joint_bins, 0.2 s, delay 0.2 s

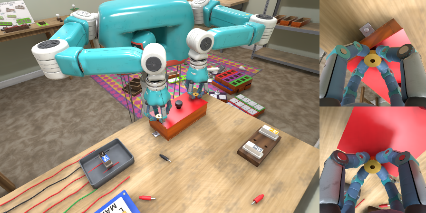R joints 84 35 -71 91 -93 90 -117, 473 -85 77, -1 0 -100, 99 15 -1, 17, tips 0 -15 122, 15 0 121, 0 15 121, -16 0 121. L joints 79 38 -67 109 -95 94 117, 401 93 77, 0 1 -100, 85 52 0, 17, tips 0 15 122, 15 0 122, 0 -16 122, -15 0 121. Torso joints 376. Base. Camera 914 -197 481, -76 20 -62, 30 95 -6

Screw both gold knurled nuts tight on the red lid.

125 128 132 129 125 132 219 5 128 128 128 128 128 128 128 128 128 128 128 128 130 129 126 129 129 126 38 5 128 127 127 127 128 127 128 129 128 128 128 128 127 128 128 128
